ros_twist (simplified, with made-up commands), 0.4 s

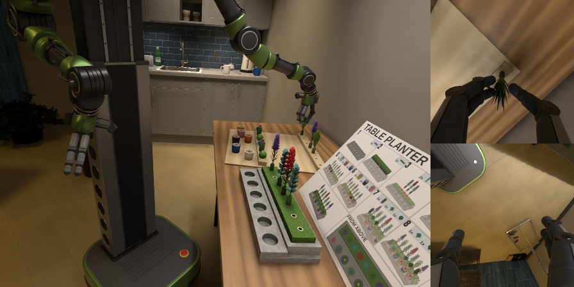R 137 -266 119, 7 -35 -93, 89 -40 22, 126, tips 0 -75 146, 12 74 147, -12 74 147. L 401 733 105, 0 0 -100, 29 96 0, 21, tips 0 19 146, 12 -19 147, -12 -19 146. Base. Camera 796 -467 453, -58 71 -40, 75 65 6

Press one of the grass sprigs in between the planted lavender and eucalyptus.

right_twist: {linear: {x: 0.000, y: 0.000, z: 0.000}, angular: {x: 0.00, y: 0.00, z: 0.00}}
right_gripper: {position: 0.126}
right_thumb: {thumb_x: 0.000, thumb_y: 0.000, thumb_z: 0.000}
right_index: {index_x: 0.000, index_y: 0.000, index_z: 0.000}
right_middle: {middle_x: 0.000, middle_y: 0.000, middle_z: 0.000}
left_twist: {linear: {x: 0.002, y: 0.000, z: 0.012}, angular: {x: 0.00, y: 0.00, z: 0.00}}
left_gripper: {position: 0.003}
left_thumb: {thumb_x: 0.000, thumb_y: -0.030, thumb_z: -0.011}
left_index: {index_x: 0.000, index_y: 0.020, index_z: -0.006}
left_middle: {middle_x: 0.000, middle_y: 0.020, middle_z: -0.006}
cmd_vel: {linear: {x: 0.000, y: 0.000}, angular: {z: 0.000}}
